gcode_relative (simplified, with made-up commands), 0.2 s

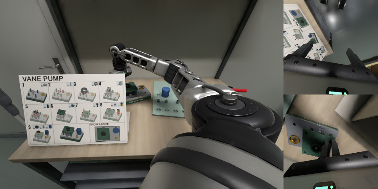R 494 -398 117, 0 0 -100, 1 100 0, 9. L 402 39 288, 0 0 -100, 0 100 0, 110. Base. Head -52 36. Camera 94 -69 437, 50 -64 -59, -79 -62 0

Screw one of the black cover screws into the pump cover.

T1 G91 G1 X0.2 Y0.0 Z-5.6 A0.0 B0.0 C0.0 S0.3
